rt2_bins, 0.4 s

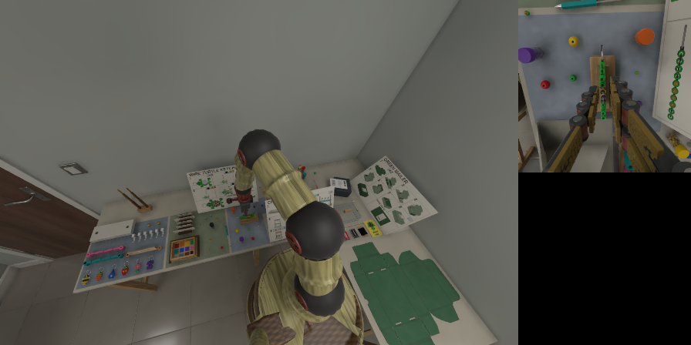R 505 93 125, 0 3 -100, 100 -10 0, 16. Base. Camera 48 165 1108, 58 -20 -79, -33 -94 0

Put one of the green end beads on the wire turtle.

0 146 205 134 123 129 126 224 128 128 128
